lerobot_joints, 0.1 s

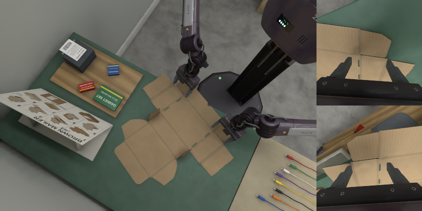R joints 30 51 -71 106 -39 -47 111, 417 -167 840, 34 7 -94, 1 100 8, 85. L joints 7 37 -44 105 -37 -59 89, 414 124 839, 34 -8 -94, 0 100 -8, 85. Torso joints 859. Base. Camera 812 96 1974, -21 -22 -95, -79 61 3
{"right_j1.pos": 30.3, "right_j2.pos": 51.5, "right_j3.pos": -70.9, "right_j4.pos": 105.7, "right_j5.pos": -38.8, "right_j6.pos": -46.6, "right_j7.pos": 111.3, "right_grip.pos": 77, "left_j1.pos": 7.0, "left_j2.pos": 37.1, "left_j3.pos": -43.7, "left_j4.pos": 104.7, "left_j5.pos": -37.2, "left_j6.pos": -59.2, "left_j7.pos": 88.8, "left_grip.pos": 77, "t1.pos": 858.5, "forward.pos": 0.0, "left.pos": 0.0, "turn_left.pos": 0.0}

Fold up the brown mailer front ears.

{"right_j1.pos": 27.6, "right_j2.pos": 53.5, "right_j3.pos": -73.5, "right_j4.pos": 107.1, "right_j5.pos": -32.5, "right_j6.pos": -47.8, "right_j7.pos": 108.0, "right_grip.pos": 77, "left_j1.pos": 5.5, "left_j2.pos": 40.4, "left_j3.pos": -48.2, "left_j4.pos": 105.5, "left_j5.pos": -29.3, "left_j6.pos": -57.6, "left_j7.pos": 86.0, "left_grip.pos": 77, "t1.pos": 858.5, "forward.pos": -0.1, "left.pos": 0.0, "turn_left.pos": 0.0}
